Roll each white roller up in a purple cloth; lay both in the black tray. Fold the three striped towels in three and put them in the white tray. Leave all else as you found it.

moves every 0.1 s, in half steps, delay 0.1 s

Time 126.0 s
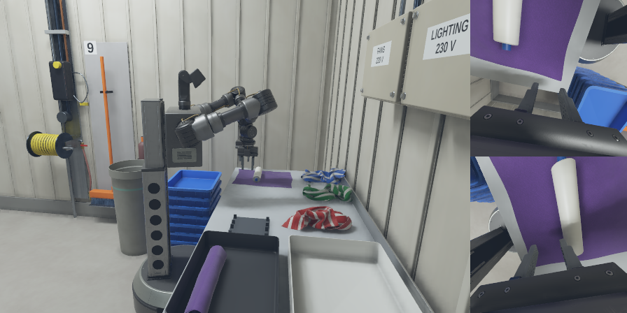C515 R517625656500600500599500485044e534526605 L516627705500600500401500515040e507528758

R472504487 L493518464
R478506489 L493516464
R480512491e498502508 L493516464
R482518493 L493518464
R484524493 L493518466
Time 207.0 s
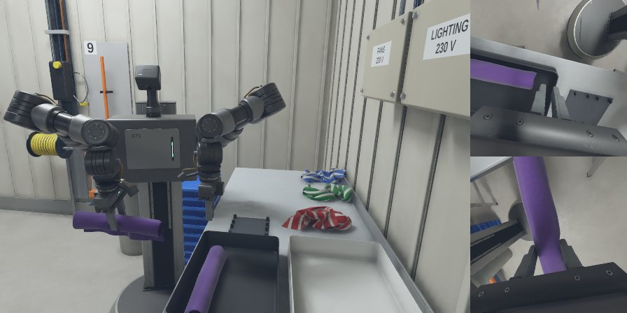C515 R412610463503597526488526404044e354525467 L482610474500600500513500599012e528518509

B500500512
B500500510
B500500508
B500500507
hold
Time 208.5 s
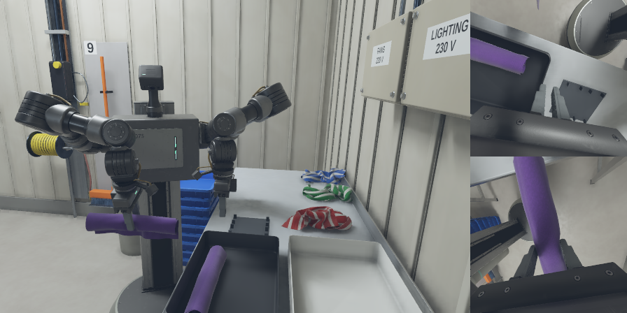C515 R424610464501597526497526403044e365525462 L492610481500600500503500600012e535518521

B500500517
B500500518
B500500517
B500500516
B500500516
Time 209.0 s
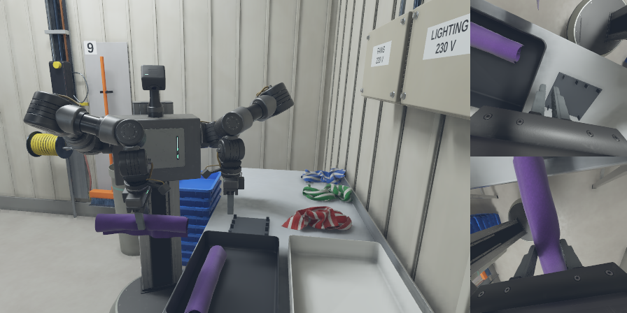C515 R431610465499597526503526403044e373525459 L498610487500600500497500600012e539518529

B500500515
B500500514
B500500512
B500500510
B500500508
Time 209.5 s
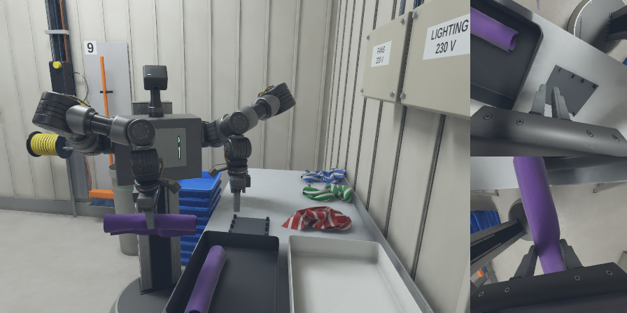C515 R437610466498597526508526404044e379525458 L503610491500600500492500600012e541518535

B500500506
hold
B500500501
B500500502
B500500504
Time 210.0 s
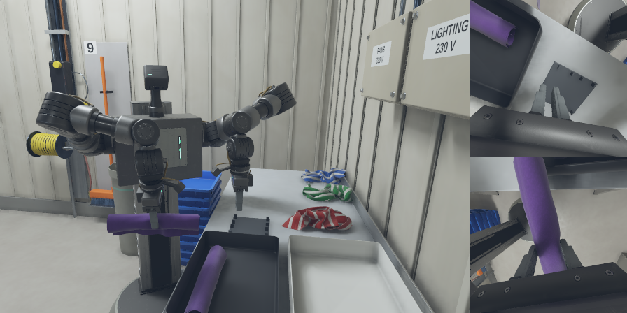C515 R439610466497597526509526404044e381525457 L504610493500600500490500600012e542518537

B500500506
B500500509
B500500511
B500500513
B500500514
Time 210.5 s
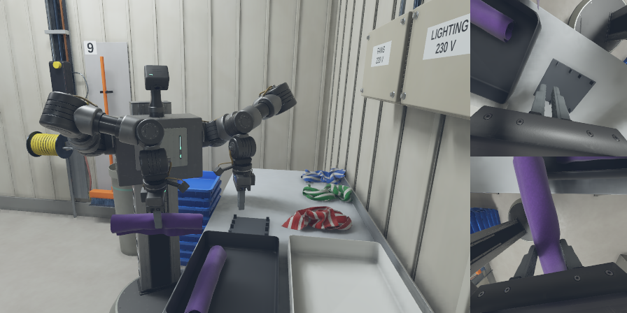C515 R442610467497597526512526404044e385525456 L507610495500600500487500599012e543518541

B500500516
B500500516
B500500517
B500500517
B500500517
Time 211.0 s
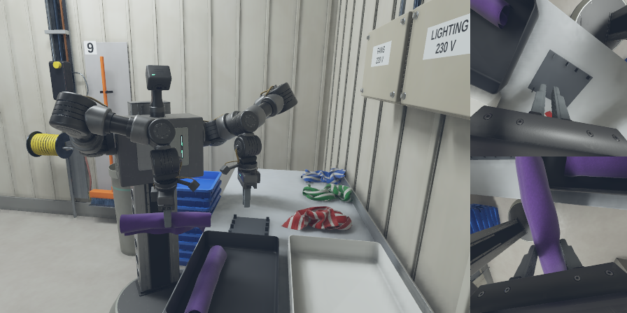C515 R449610469495597525518526405044e393525455 L512610501500600500481500598012e546518549

B500500516
B500500516
B500500515
B500500514
B500500512
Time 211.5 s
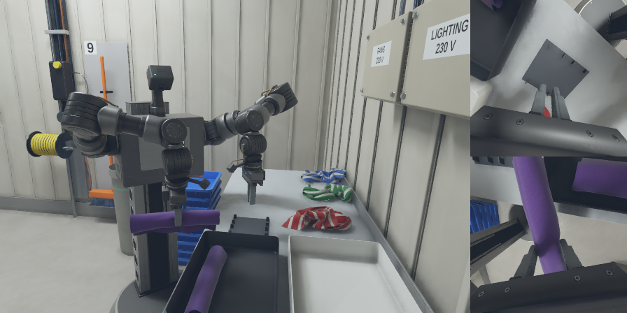C515 R456610472493597525524526406044e400525454 L517610508500600500476500597012e547518557

B500500510
B500500507
B500500505
hold
B500500502
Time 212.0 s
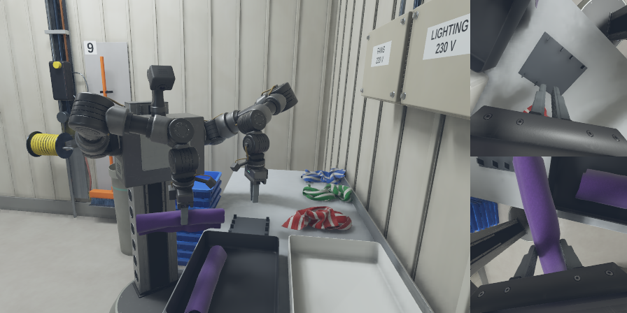C515 R459610473493597525526526407044e404525454 L519610511500600500473500596012e548518561

B500500502
B500500504
B500500507
B500500509
B500500511
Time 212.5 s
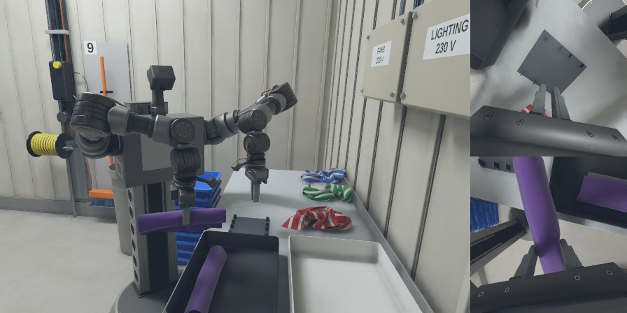C515 R461610474492597525528526407044e406525453 L520610512500600500471500596012e548518563

B500500513
B500500515
B500500515
B500500516
B500500517
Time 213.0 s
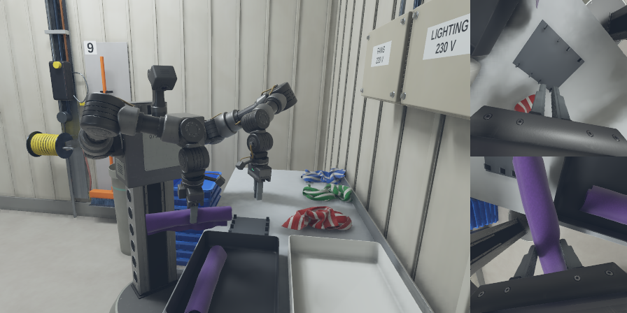C515 R467610477491597524533526409044e413525453 L524610518500600500466500594012e549518571

B500500518
B500500517
B500500516
B500500516
B500500515
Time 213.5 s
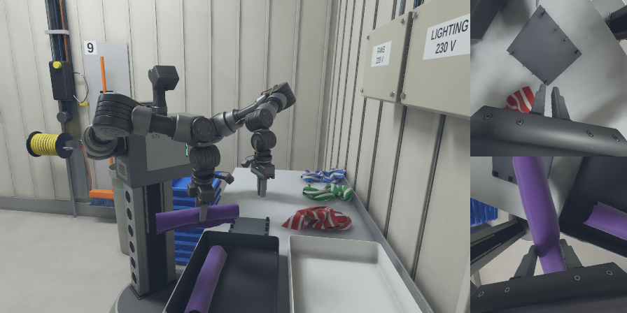C515 R473610480490597524538526411044e421525454 L528610525500600500460500592012e550518579

B500500513
B500500511
B500500509
B500500507
B500500505
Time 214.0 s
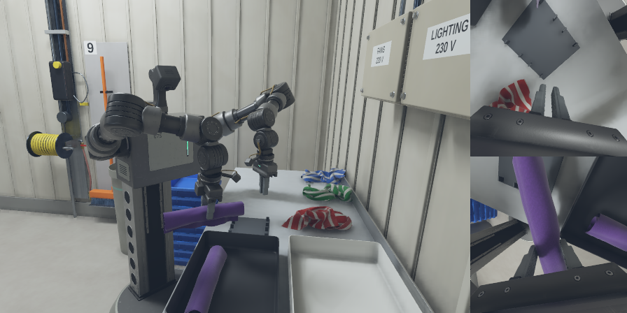C515 R478610483489597523542526413044e426525454 L530610530500600500456500590012e550518585

hold
B500500501
B500500502
B500500505
B500500508
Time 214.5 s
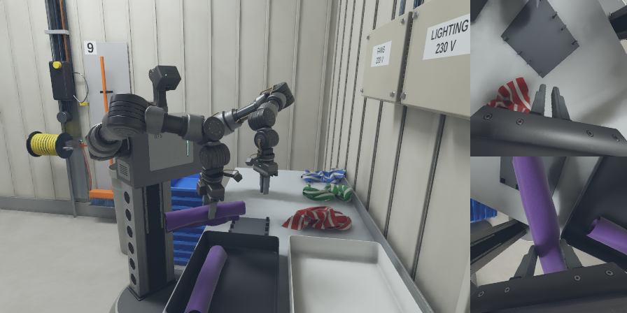C515 R479610484488597523543526413044e428525454 L530610532500600500455500590012e550518586

B500500510
B500500511
B500500513
B500500515
B500500516
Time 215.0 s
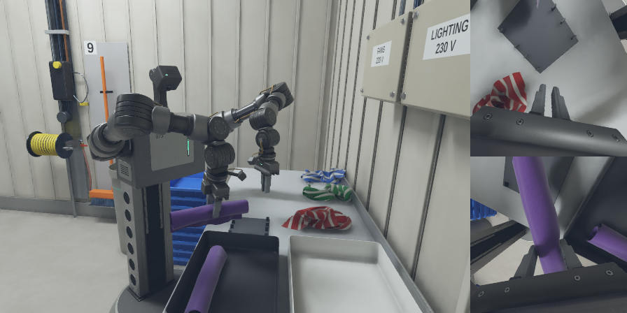C515 R483610486487597523546526415044e433525455 L532610537500600500452500588012e549518592

B500500517
B500500517
B500500517
B500500517
B500500517
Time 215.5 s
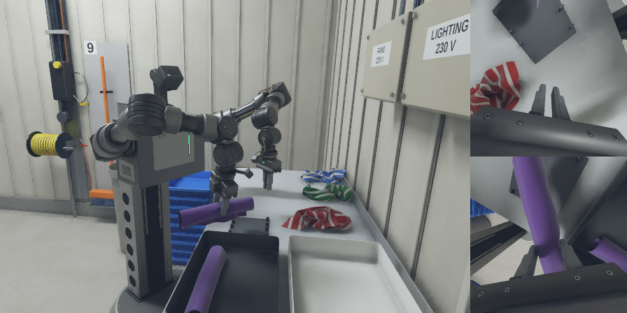C515 R489610491486597522552526418044e441525457 L535610544500600500446500584012e548518601

B500500516
B500500514
B500500513
B500500511
B500500509
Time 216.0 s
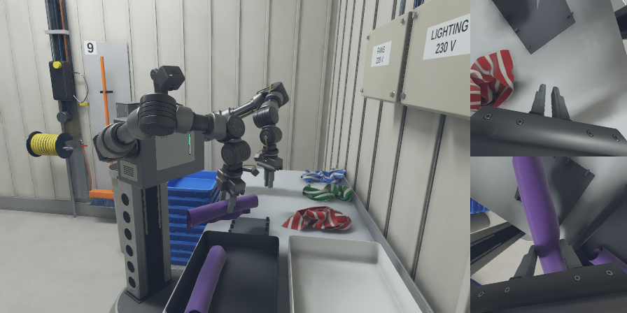C515 R494610496485597521556526421044e448525459 L537610551500600500442500581012e547518608

B500500506
B500500504
hold
B500500502
B500500503
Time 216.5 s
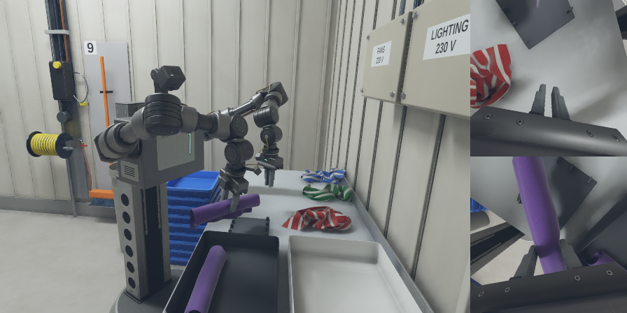C515 R495610497484597521558526422044e450525459 L538610553500600500440500580012e547518610

B500500505
B500500508
B500500510
B500500512
B500500513
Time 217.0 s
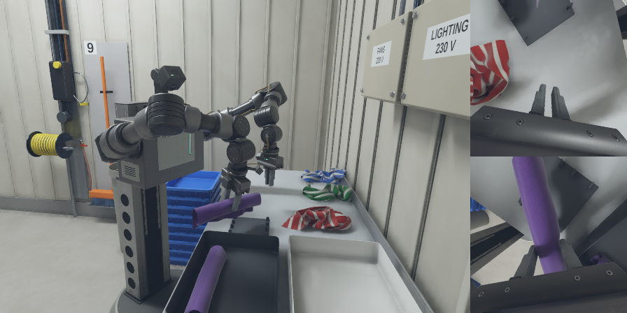C515 R497610499484597520560526424044e454525460 L538610557500600500438500579012e546518614

B500500515
B500500516
B500500517
B500500517
B500500517
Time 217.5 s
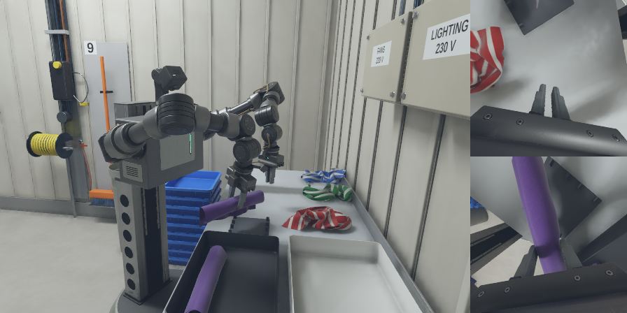C515 R502610504483597519564526428044e461525463 L540610564500600500434500575012e544518622

B500500517
B500500516
B500500515
B500500514
B500500512
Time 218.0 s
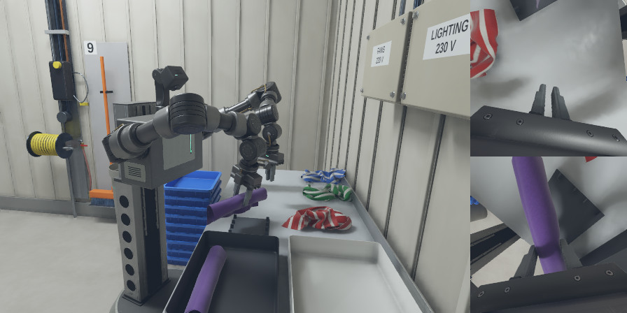C515 R507610510482597518568526431044e468525466 L541610572500600500429500571012e541518630

B500500510
B500500508
B500500506
B500500504
hold
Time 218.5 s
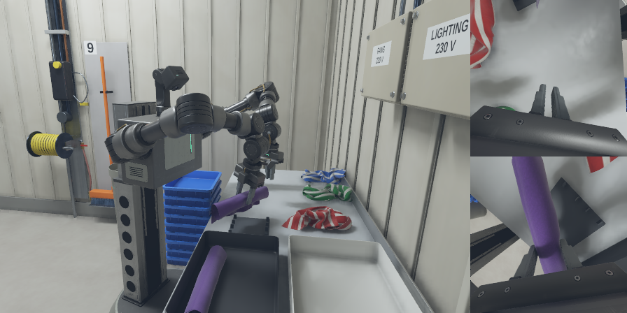C515 R509610513481597518570526434044e471525468 L541610576500600500427500569012e540518634

B500500502
B500500503
B500500506
B500500509
B500500511
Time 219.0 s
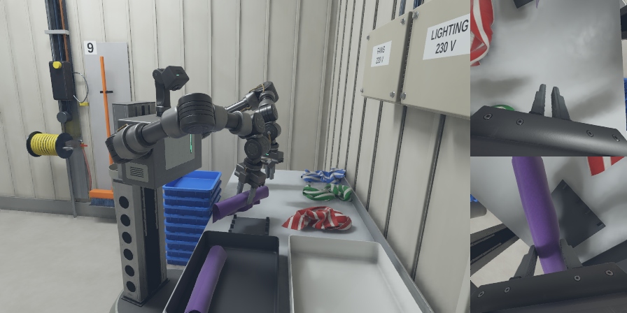C515 R510610514481597517571526435044e473525469 L541610578500600500426500568012e539518636

B500500512
B500500514
B500500515
B500500516
B500500517
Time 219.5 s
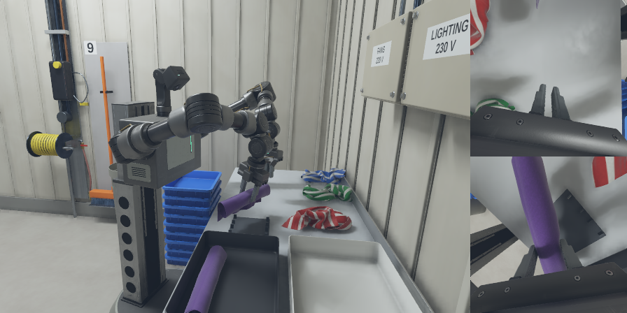C515 R513610519480597516574526438044e479525472 L541610584500600500423500564012e536518643

B500500518
B500500517
B500500517
B500500516
B500500515
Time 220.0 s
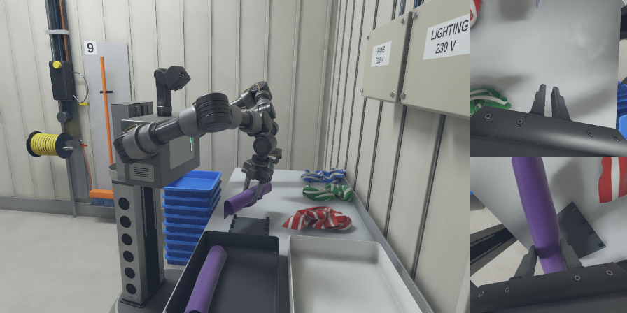C515 R517610526479597515578526443044e486525477 L541610593500600500419500559012e532518650

B500500513
B500500512
B500500510
B500500508
B500500505
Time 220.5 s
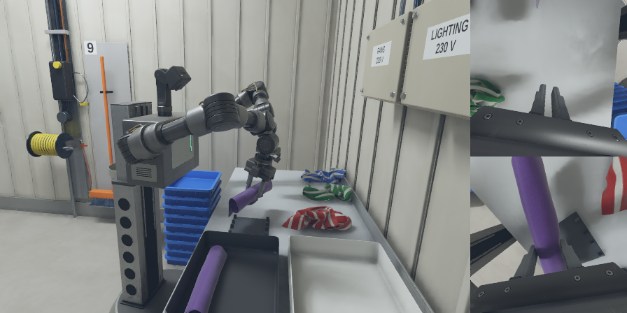C515 R519610531478597514581526447044e490525480 L540610599500600500416500555012e529518655

B500500503
B500500502
B500500506
B500500513
B500500520
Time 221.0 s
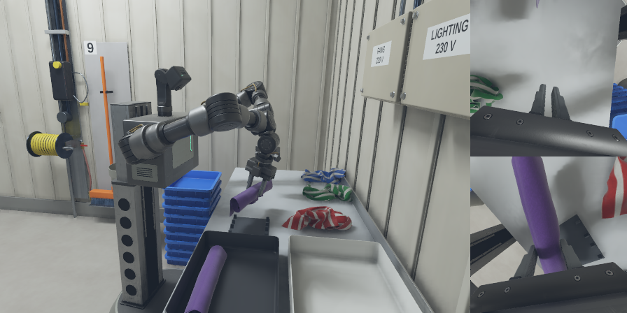C515 R520610533478597514582526448044e493525482 L540610601500600500415500553012e527518658

B500500523
R500498502 B500500523
B500500520
B500500515
B500500508
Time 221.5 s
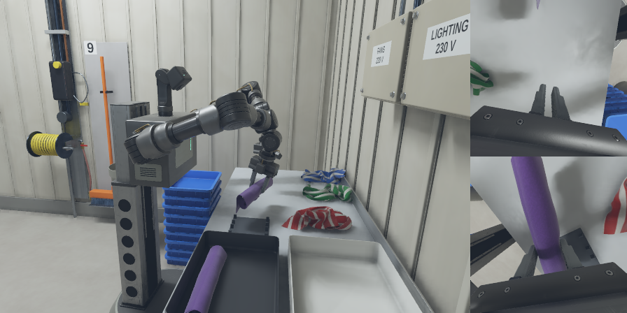C515 R524610542477597512586526455044e500525488 L538610611500600500411500546012e521518667

hold
hold
hold
hold
hold
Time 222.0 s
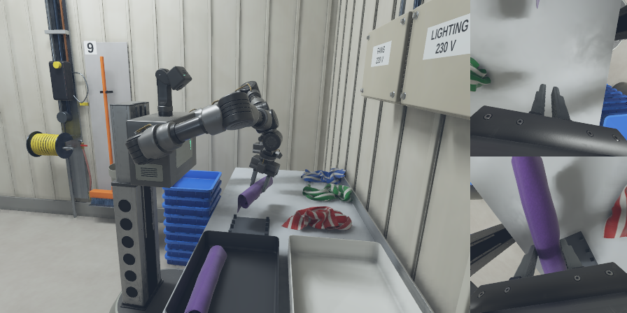C515 R524610543477597512586526456044e500525489 L538610612500600500411500546012e521518667

R498498496
R498498488500498500500
R497498478500496498500
R495498468500494498500
R491498458498492498500
R492500450498490498500
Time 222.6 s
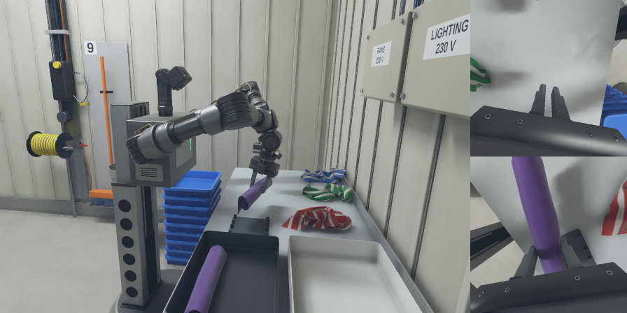C515 R524610538478597511588525459044e498524484 L538610612500600500411500546012e521518667

R490500442498488496500
R490498436500488496500
R490498428498488496500
R489498422498486496500e468488453
R487500417498486496500e464486453
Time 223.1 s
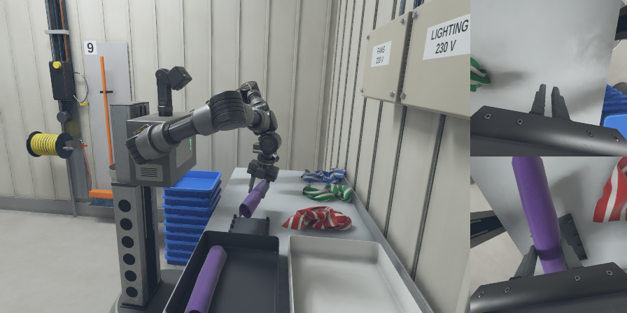C515 R522611521480598508592521468044e492523472 L538610612500600500411500546012e521518667

R487500415498486496500
R487500412498488496500
R487498412498488496500
R487498410498488496500
R485500409496490498500
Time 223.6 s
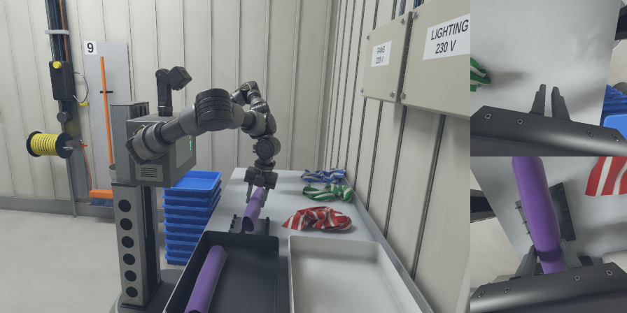C515 R519611499483598505596517479044e482522459 L538610612500600500411500546012e521518667

R487500412496492498500e459496461
R489498418498492496500e461496465
R489498420e459498465
R491500422498496498500e465502469
R491502422498498498500e467506471
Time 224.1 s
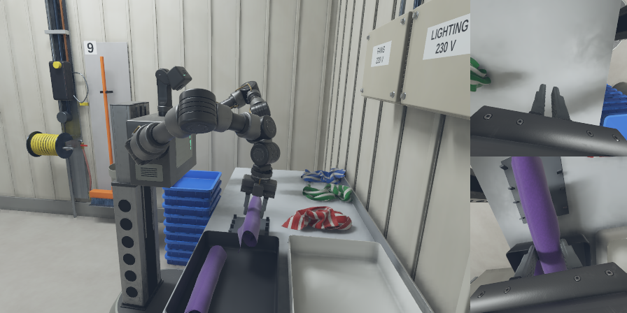C515 R516611477486599503598515485044e472522449 L538610612500600500411500546012e521518667

R495502420e469506473
R495502412498500498500e469508473
R497504408498500498500e473508477
R497506404498500498500e479512479
R501508406e484510485
